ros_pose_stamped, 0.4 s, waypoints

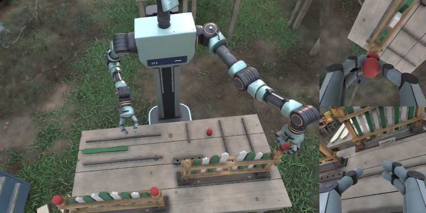R 413 -261 198, 87 8 -48, -5 -97 -25, 38, tips 0 -28 145, 12 27 146, -12 26 146. L 662 493 359, 8 5 -100, -87 -49 -9, 18, tips 0 16 145, 12 -19 147, -12 -19 147. Base. Camera 1030 -41 1323, -56 -2 -82, 7 99 -8
right_pose: {position: {x: 0.4131, y: -0.2610, z: 0.1978}, orientation: {x: -0.857, y: 0.084, z: -0.499, w: 0.096}}
right_gripper: {position: 0.0377}
right_thumb: {thumb_x: 0.0000, thumb_y: -0.0284, thumb_z: 0.1451}
right_index: {index_x: 0.0115, index_y: 0.0265, index_z: 0.1463}
right_middle: {middle_x: -0.0115, middle_y: 0.0264, middle_z: 0.1462}
left_pose: {position: {x: 0.6616, y: 0.4928, z: 0.3591}, orientation: {x: -0.863, y: 0.502, z: -0.023, w: 0.041}}
left_gripper: {position: 0.0180}
left_thumb: {thumb_x: 0.0000, thumb_y: 0.0161, thumb_z: 0.1447}
left_index: {index_x: 0.0115, index_y: -0.0193, index_z: 0.1468}
left_middle: {middle_x: -0.0115, middle_y: -0.0188, middle_z: 0.1470}
base: {forward: 0.0000, left: 0.0000, turn_left: 0.000}

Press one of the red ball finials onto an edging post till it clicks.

right_pose: {position: {x: 0.4133, y: -0.2613, z: 0.1977}, orientation: {x: -0.857, y: 0.084, z: -0.499, w: 0.097}}
right_thumb: {thumb_x: 0.0000, thumb_y: -0.0278, thumb_z: 0.1451}
right_index: {index_x: 0.0115, index_y: 0.0263, index_z: 0.1462}
right_middle: {middle_x: -0.0115, middle_y: 0.0260, middle_z: 0.1462}
left_pose: {position: {x: 0.6671, y: 0.4851, z: 0.3376}, orientation: {x: -0.864, y: 0.502, z: -0.017, w: 0.039}}
left_gripper: {position: 0.0035}
left_thumb: {thumb_x: 0.0000, thumb_y: 0.0011, thumb_z: 0.1387}
left_index: {index_x: 0.0115, index_y: -0.0033, index_z: 0.1407}
left_middle: {middle_x: -0.0115, middle_y: -0.0028, middle_z: 0.1409}
base: {forward: 0.0001, left: -0.0001, turn_left: 0.000}
